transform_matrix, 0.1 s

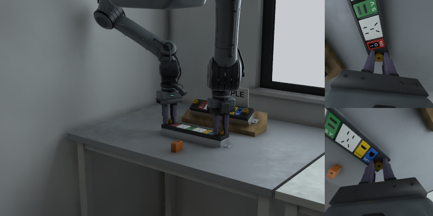R 302 -15 59, 0 0 -100, 86 -51 0, 25. L 272 226 57, 0 0 -100, -95 30 0, 25. Base. Camera -1069 -1120 611, 67 69 -26, 72 -70 -1
right matrix: 0.513 0.858 -0.005 0.302 0.858 -0.513 -0.005 -0.015 -0.006 -0.002 -1.000 0.059; gripper: 0.025
left matrix: -0.299 -0.954 0.000 0.272 -0.954 0.299 -0.001 0.226 0.002 0.000 -1.000 0.057; gripper: 0.025
base: 0.000 0.000 0.000

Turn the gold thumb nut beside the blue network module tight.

right matrix: 0.655 0.755 -0.002 0.303 0.755 -0.655 -0.003 -0.015 -0.004 0.001 -1.000 0.059; gripper: 0.040
left matrix: -0.398 -0.917 -0.002 0.272 -0.917 0.398 0.002 0.227 -0.001 0.002 -1.000 0.056; gripper: 0.040
